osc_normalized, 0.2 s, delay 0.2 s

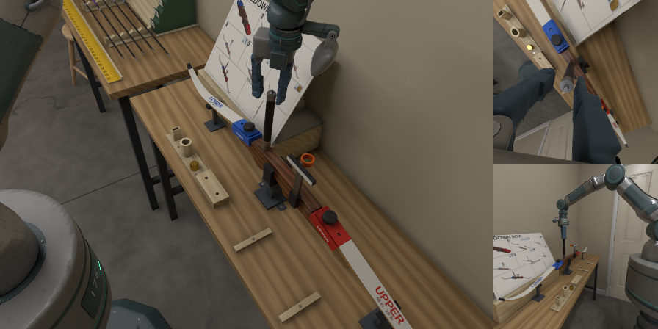R 619 235 329, 0 0 -100, 86 -51 0, 36. Base. Camera 389 -381 843, 17 63 -76, 97 -23 3

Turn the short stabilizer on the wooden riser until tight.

[-0.007, 0.041, -0.002, 0.010, 0.003, 0.664, 0.21, 0.000, 0.000, 0.000]
